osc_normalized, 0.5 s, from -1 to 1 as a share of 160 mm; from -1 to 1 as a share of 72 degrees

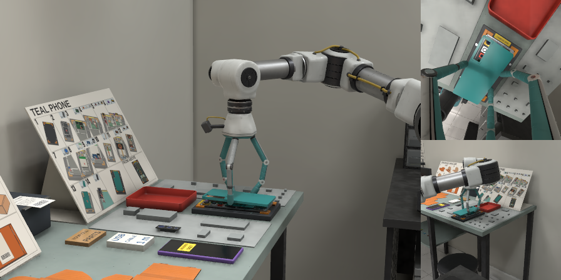R 560 -160 37, 0 0 -100, -1 -100 0, 73, tips 0 -66 198, 19 19 198, -31 17 198. Base. Camera 153 1343 476, 30 -94 -19, -95 -30 0

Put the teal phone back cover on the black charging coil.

[0.001, 0.002, -0.014, 0.000, 0.000, 0.000, 0.34, 0.000, 0.000, 0.000, 0.000, 0.000, 0.000, 0.000, 0.000, 0.000, 0.000, 0.000, 0.000]
